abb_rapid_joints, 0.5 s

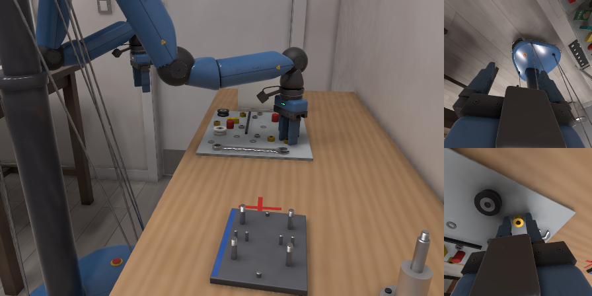R joints 13 18 78 0 -96 -13, 538 -320 23, 0 0 -100, 0 -100 0, 33. L joints 10 -24 134 0 -111 -10, 276 250 87, 0 0 -100, 0 -100 0, 94. Torso joints 777. Base. Camera -118 -1153 427, 43 82 -38, 89 -47 0
T_ROB_R: MoveAbsJ [12.9,18.5,77.8,0.0,-96.4,-12.9], vmax, fine, tool0;
T_ROB_R: g_MoveTo 33.1;
T_ROB_L: MoveAbsJ [10.0,-23.6,134.2,0.0,-110.6,-10.0], vmax, fine, tool0;
T_ROB_L: g_MoveTo 94.0;
Set_torso [776.6];
Set_base [0.0,0.0,0.0];

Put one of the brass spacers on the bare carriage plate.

T_ROB_R: g_MoveTo 0.1;
